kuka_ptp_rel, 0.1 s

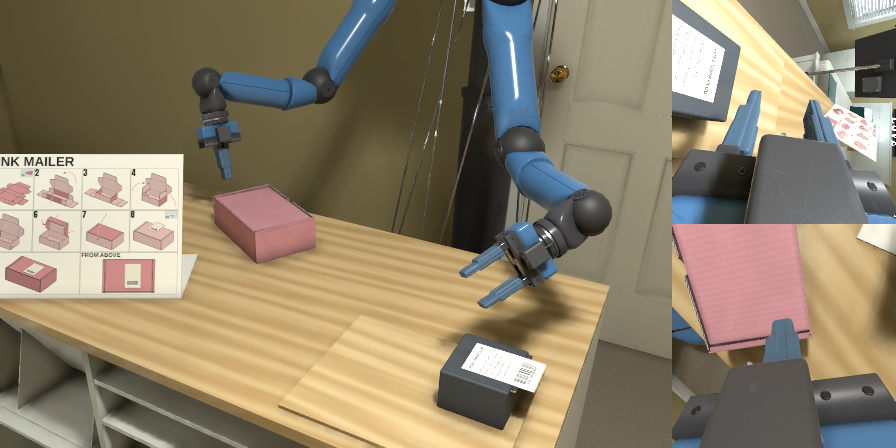R joints -3 33 72 21 -104 -84, 623 -114 140, -1 35 -94, 100 3 0, 0. L joints 66 27 71 62 -79 -15, 493 654 185, 89 -13 -44, 31 -54 79, 48. Torso joints 722. Base. Camera 1147 1323 737, -45 -78 -44, -87 50 0

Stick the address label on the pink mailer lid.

L: PTP_REL {A1 0.03, A2 0.06, A3 -0.14, A4 0.03, A5 0.01, A6 -0.07}
SET_base({forward -6.1, left 9.9, turn_left -0.01})
